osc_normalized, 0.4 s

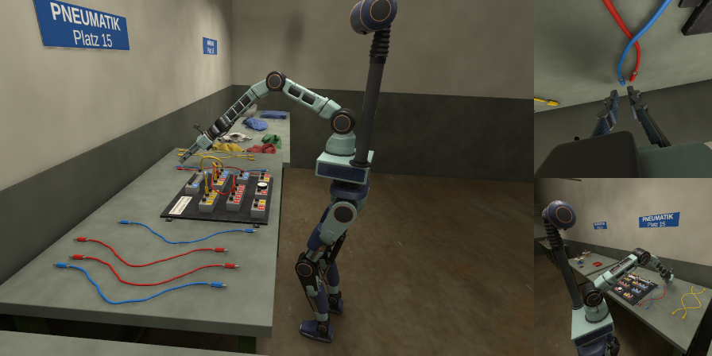R 806 172 932, 65 38 -66, -51 86 0, 22. Base. Camera -160 1370 1445, 35 -86 -38, -92 -39 4

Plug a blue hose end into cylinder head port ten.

[0.076, 0.056, -0.112, -0.031, 0.045, -0.040, 0.68, 0.000, 0.000, 0.000]
